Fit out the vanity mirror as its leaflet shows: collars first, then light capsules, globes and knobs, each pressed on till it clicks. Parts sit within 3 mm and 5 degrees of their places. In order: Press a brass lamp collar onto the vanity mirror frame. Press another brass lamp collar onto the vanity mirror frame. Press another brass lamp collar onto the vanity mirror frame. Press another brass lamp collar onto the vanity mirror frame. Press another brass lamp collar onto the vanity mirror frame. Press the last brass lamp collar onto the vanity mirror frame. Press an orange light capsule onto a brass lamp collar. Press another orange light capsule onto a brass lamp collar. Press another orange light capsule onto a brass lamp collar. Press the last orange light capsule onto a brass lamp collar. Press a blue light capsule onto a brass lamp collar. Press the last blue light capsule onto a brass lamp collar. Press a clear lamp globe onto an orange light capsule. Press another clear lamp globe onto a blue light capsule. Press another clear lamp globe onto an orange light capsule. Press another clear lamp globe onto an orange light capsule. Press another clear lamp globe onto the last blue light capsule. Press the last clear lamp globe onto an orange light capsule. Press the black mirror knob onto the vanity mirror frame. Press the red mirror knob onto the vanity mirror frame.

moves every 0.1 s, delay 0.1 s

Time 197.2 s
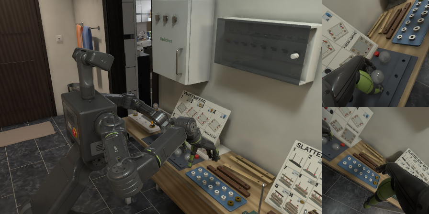C522 R545652481500600500583500555096t515488623i521606624m504606625r487607622l472604602e476621412 L527696571500600500400500494032t515486625i515421626m507456574r490460566l479461560e452644628

Lt500495500i499505500
Lt500495500i500505500
Lt500495500i500506500
Lt500499500i500502500
Lt500495499i500506499m500500499r500500499l500500499
Lt500490498i501510498m500500497r500500497l500500497
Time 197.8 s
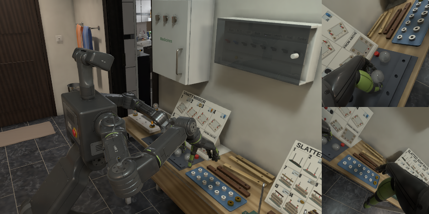C522 R545652481500600500583500555096t515488623i521606624m504606625r487607622l472604602e476621412 L527696571500600500400500494024t515481625i515426626m507456574r490460566l479461560e452644628

Lt501488497i502512497
Lm500500497r500500497l501500497
Lt501487497i502513497m500500497r500500497
Li501512498m500500497r500500497l501499498
Lm500500497r500500497l500500498
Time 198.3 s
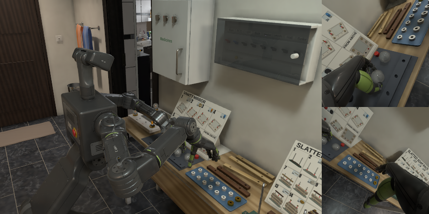C522 R545652481500600500583500555096t515488623i521606624m504606625r487607622l472604602e476621412 L527696571500600500400500494022t515480624i516428625m507456569r490460562l479460556e452644628

hold
Li501513497m500500497r500499497l500500498
L499496501
L499491501m500500497l500499498
L499482500
